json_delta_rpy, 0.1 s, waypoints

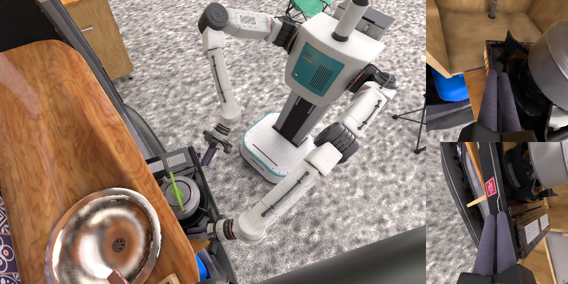R 738 -56 77, 75 18 -64, 56 35 75, 8. L 971 132 99, 62 -53 -58, -34 -85 40, 8. Camera 991 238 954, -35 -35 -87, -74 67 3

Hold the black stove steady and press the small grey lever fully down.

{"right": {"position": {"x": 0.1, "y": 0.3, "z": 0.4}, "rotation": {"roll": 0.2, "pitch": 0.0, "yaw": 0.0}, "grip": 0.00}, "left": {"position": {"x": -0.3, "y": -0.6, "z": -4.7}, "rotation": {"roll": 0.0, "pitch": -0.2, "yaw": -0.5}, "grip": 0.00}}
